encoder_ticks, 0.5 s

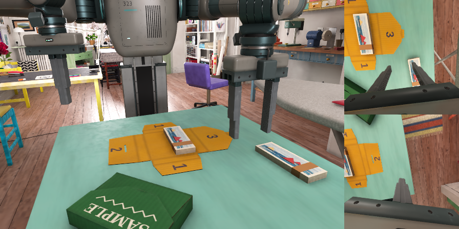R joints 92 51 -94 119 -90 87 81, 524 -253 123, 0 0 -100, -22 -98 0, 0. L joints 86 27 -92 74 88 -85 55, 721 177 66, -1 0 -100, -14 99 0, 74. Torso joints 675. Base. Camera 1181 -84 280, -93 17 -33, 19 98 -4
3098,2629,978,3404,1026,3040,2965,0,3024,2350,998,2885,3046,1082,2674,74,675,0,0,2048

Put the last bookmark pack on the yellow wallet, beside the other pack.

3099,2629,978,3405,1027,3041,2965,0,3013,2341,1000,2719,3048,1097,2547,74,674,0,0,2048
